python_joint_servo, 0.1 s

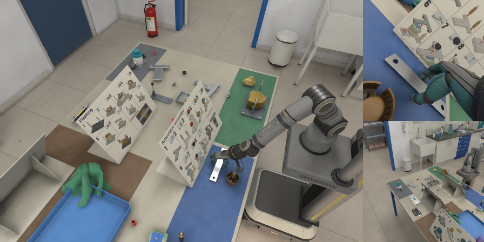R joints -41 33 -1 107 -68 25 102, 468 266 12, 1 1 -100, 100 -3 1, 40, tips 13 12 105, 18 64 105, 4 65 105. Torso joints 515. Base. Camera 418 862 1032, 24 -59 -77, -93 -37 -1
arm.servo_j([-0.717, 0.577, -0.018, 1.874, -1.183, 0.439, 1.777])
arm.gripper.move(0.040)
arm.move_thumb(0.013, 0.012, 0.105)
arm.move_index(0.018, 0.064, 0.105)
arm.move_middle(0.004, 0.065, 0.105)
torso.move(0.515)
base.move(0.000, 0.000, 0.000)

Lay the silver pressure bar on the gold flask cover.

arm.servo_j([-0.718, 0.580, -0.019, 1.873, -1.186, 0.438, 1.781])
arm.gripper.move(0.022)
arm.move_thumb(0.013, 0.017, 0.105)
arm.move_index(0.018, 0.060, 0.105)
arm.move_middle(0.004, 0.060, 0.105)
